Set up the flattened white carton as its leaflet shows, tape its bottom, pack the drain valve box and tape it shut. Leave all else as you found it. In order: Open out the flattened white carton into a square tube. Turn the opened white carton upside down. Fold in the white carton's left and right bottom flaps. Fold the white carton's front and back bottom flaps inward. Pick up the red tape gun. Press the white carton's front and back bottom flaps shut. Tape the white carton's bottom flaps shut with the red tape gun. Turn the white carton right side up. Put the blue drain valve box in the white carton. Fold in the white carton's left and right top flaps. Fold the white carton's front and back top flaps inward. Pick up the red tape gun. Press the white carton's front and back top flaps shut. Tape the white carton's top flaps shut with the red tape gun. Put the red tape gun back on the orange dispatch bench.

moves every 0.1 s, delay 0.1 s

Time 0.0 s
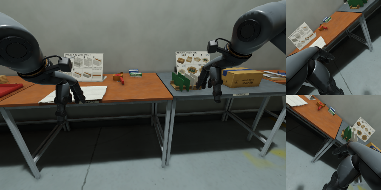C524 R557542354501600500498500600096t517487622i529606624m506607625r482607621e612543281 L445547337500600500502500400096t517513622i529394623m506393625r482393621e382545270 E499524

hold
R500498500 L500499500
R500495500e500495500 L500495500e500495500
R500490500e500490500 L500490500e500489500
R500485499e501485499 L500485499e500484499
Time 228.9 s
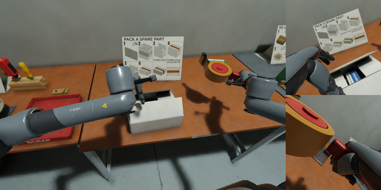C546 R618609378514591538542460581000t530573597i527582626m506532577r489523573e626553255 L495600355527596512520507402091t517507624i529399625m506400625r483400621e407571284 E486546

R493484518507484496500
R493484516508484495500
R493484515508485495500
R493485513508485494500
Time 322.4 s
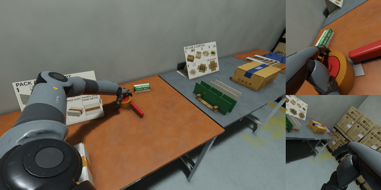C537 R657576259521595525556468576096t521486622i528599625m506603625r482603621e600574152 L463648431501600505448505415096t517531610i531376612m506374613r480375609e430556335 E537537

Re500500500 L500479500e497483499
L500461500500500501500e492472496
L501451498
L502452494
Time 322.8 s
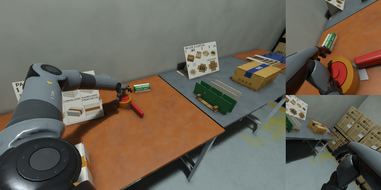C537 R657576259521595525556468576096t521486622i528599625m506603625r482603621e600573152 L463637431500600505448504415096t517531610i531376612m506374613r480375609e428549334 E537537

L506454489
L509458482
L511460478
L511460477
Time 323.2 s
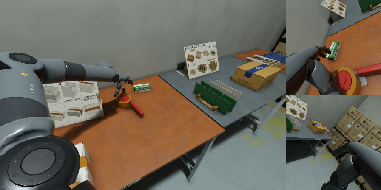C537 R657576259521595525556468576096t521486622i528599625m506603625r482603621e600573152 L466617425500600505449504414096t517531610i531376612m506374613r480375609e420539327 E537537

L511459477
L511462479
L507478487
L502493496
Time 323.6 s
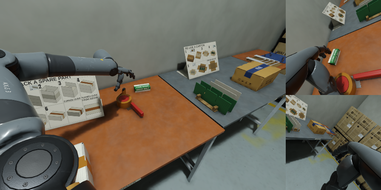C537 R657576259521595525556467576096t521486622i528599625m506603625r482603621e600573152 L471601416500600505449505414096t517531610i531376612m506374613r480375609e413532319 E537537

hold
hold
hold
hold
